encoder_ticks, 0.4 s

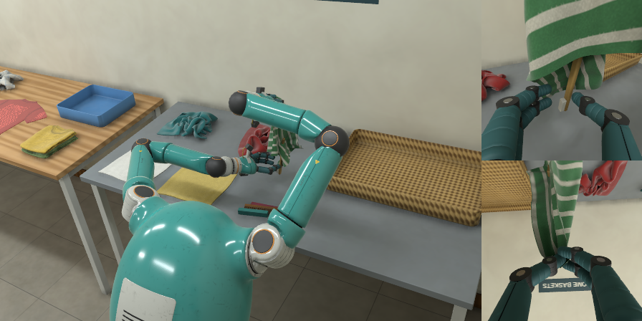R joints 156 52 -76 104 65 -94 -7, 566 -12 390, 91 0 -42, 0 100 0, 0, tips 0 -3 142, 12 2 143, -12 7 145. L joints 103 67 -70 133 -163 56 -10, 569 13 121, 79 -54 -30, -57 -82 -1, 30, tips 0 24 145, 12 -23 147, -12 -23 147. Torso joints 333. Base. Camera -714 -715 1153, 68 47 -56, 50 -86 -10
3828,2635,1186,3234,2792,977,1971,0,0,-3,142,12,2,143,-12,7,145,3223,2813,1254,3558,197,2684,1935,30,0,24,145,12,-23,147,-12,-23,147,333,0,0,2048

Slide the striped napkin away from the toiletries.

3828,2635,1186,3234,2792,977,1971,0,0,14,132,12,-9,137,-12,-9,137,3223,2813,1254,3558,197,2685,1935,30,0,24,145,12,-23,147,-12,-23,147,333,0,0,2048
